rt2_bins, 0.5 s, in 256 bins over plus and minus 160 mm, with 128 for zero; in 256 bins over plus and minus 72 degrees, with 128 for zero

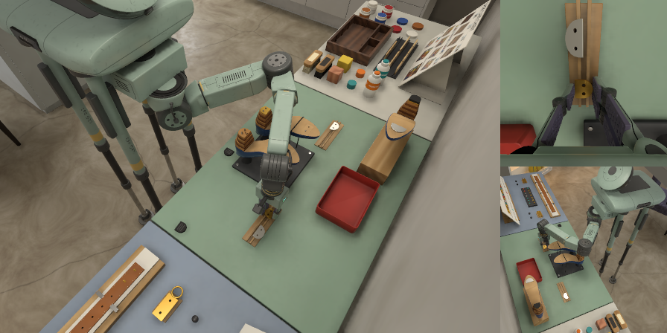R 640 -38 830, 0 0 -100, -100 1 0, 30. Base. Camera 856 -452 1732, -34 47 -82, 82 58 0

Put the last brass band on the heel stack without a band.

0 122 132 156 128 128 128 209 128 128 128
